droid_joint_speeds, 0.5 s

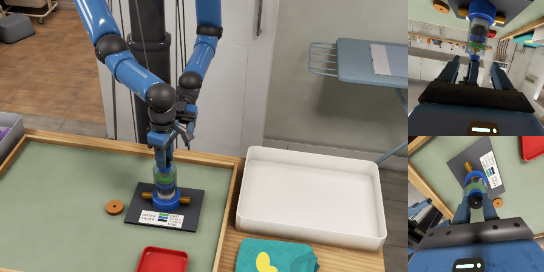R joints -32 45 54 0 -100 148, 589 106 200, 0 0 -100, 90 -44 0, 30. L joints -12 -25 117 1 -21 -1, 478 130 186, 92 -20 -34, 21 98 -1, 70. Torso joints 832. Base. Camera 1611 207 1134, -77 1 -64, 0 100 1

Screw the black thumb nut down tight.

[0.00, 0.00, 0.00, 0.00, 0.00, -0.03, 0.57, 0.00, 0.00, 0.00, 0.00, 0.00, 0.00, 0.25, 0.000, 0.000, 0.000, 0.000]
